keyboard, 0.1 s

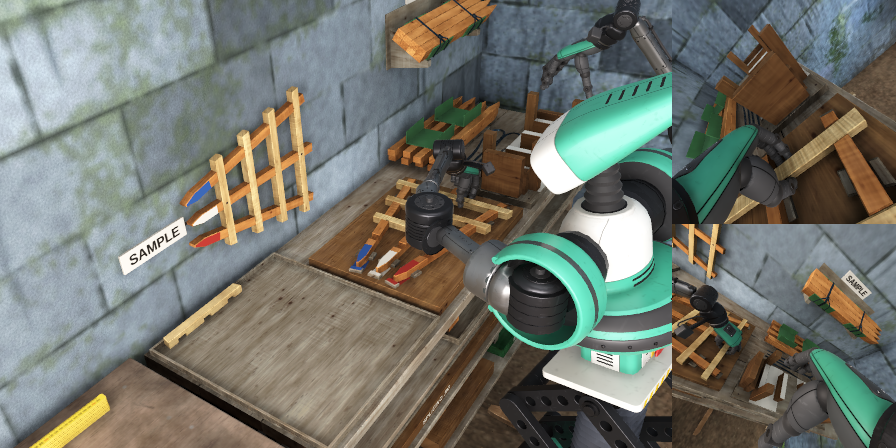R 518 614 1485, 0 100 0, -71 0 71, 96, tips 15 -12 123, 21 106 124, 4 106 125, -13 107 122, -28 104 102. L 287 914 1493, -7 100 5, -59 0 -81, 21, tips 15 -27 124, 24 -63 125, 5 -63 125, -10 -43 56, -22 -42 51. Base. Camera 959, -3 54 84, 100 6 0

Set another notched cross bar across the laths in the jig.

L> r2 z7 thumb 0 2 0 index 0 -4 0 middle 0 -4 0 ring 0 1 1 little 0 1 1
